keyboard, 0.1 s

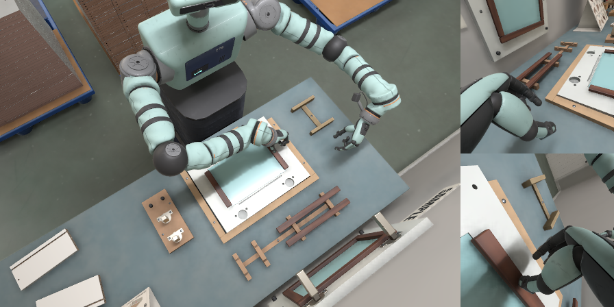R 186 986 387, 17 95 -26, 83 0 55, 19, tips 12 17 105, 13 61 105, 6 37 62. L 374 917 379, -59 81 1, 2 0 100, 18, tips 13 -18 104, 13 -61 105, 5 -37 62. Base. Camera 1027, 0 94 34, 100 0 0

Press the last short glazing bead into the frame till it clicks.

R> a1 f3 x1
